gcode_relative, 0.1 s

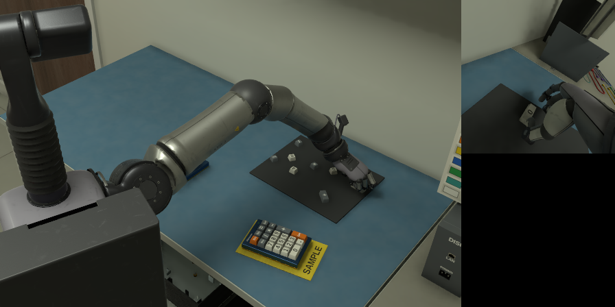R 109 -751 825, 9 -33 -94, -97 -25 0, 23, tips 13 15 91, 14 64 91, 5 36 62, -8 34 55. Base. Camera -682 65 1787, 68 -38 -62, -48 -88 1

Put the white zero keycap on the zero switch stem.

G91 G1 X0.4 Y-0.5 Z-4.0 A0.0 B0.0 C0.0 S22.7
